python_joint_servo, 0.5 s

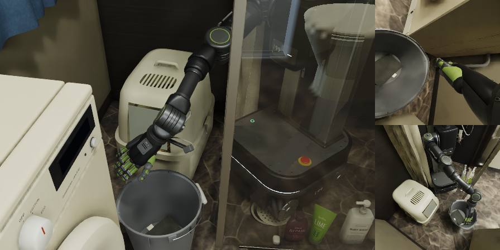R joints 77 -6 72 25 64 66 -148, 624 -46 403, -22 -46 -86, 97 0 -25, 25, tips 58 89 72, 27 128 90, 5 133 98, -19 125 95, -43 102 85. Torso joints 375. Camera 972 710 1241, -43 -64 -64, -83 56 0
arm.servo_j([1.347, -0.113, 1.263, 0.433, 1.122, 1.159, -2.578])
arm.gripper.move(0.025)
arm.move_thumb(0.058, 0.089, 0.072)
arm.move_index(0.027, 0.128, 0.090)
arm.move_middle(0.005, 0.133, 0.098)
arm.move_ring(-0.019, 0.125, 0.095)
arm.move_little(-0.043, 0.102, 0.085)
torso.move(0.375)

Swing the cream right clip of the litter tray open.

arm.servo_j([1.348, -0.112, 1.262, 0.434, 1.122, 1.160, -2.577])
arm.gripper.move(0.000)
arm.move_thumb(0.036, 0.073, 0.088)
arm.move_index(0.031, 0.107, 0.106)
arm.move_middle(0.006, 0.046, 0.069)
arm.move_ring(-0.012, 0.043, 0.067)
arm.move_little(-0.028, 0.045, 0.069)
